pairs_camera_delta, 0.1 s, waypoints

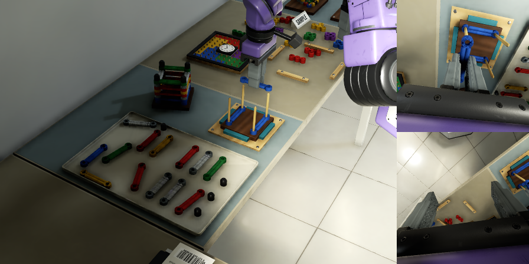R 388 -244 1249, 0 79 62, -88 29 -37, 94. L 147 -131 1328, 0 79 62, -54 52 -66, 14. Base. Camera 1622, 0 -79 -62

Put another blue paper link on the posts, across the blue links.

R: position x=+0 y=+0 z=+0 | L: position x=+2 y=+10 z=+8 grip=-5 | base forward=+0 left=+0 turn_left=+0.0
